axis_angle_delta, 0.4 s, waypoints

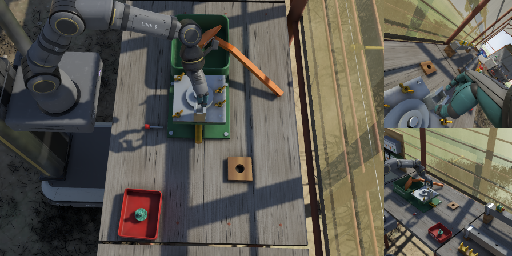R 544 -49 197, 0 0 -100, 25 -97 0, 25, tips 13 13 104, 13 65 105, 5 37 62. Base. Camera 531 -585 1224, -1 39 -92, 100 2 0

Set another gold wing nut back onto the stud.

position: 6.4 2.1 -5.8; rotation: -0.02 -0.07 -1.00 4.9; gripper: 2.5; thumb: 0.0 0.0 0.0; index: 0.0 -0.1 0.0; middle: 0.0 0.0 0.1
base: 0.0 0.0 0.0
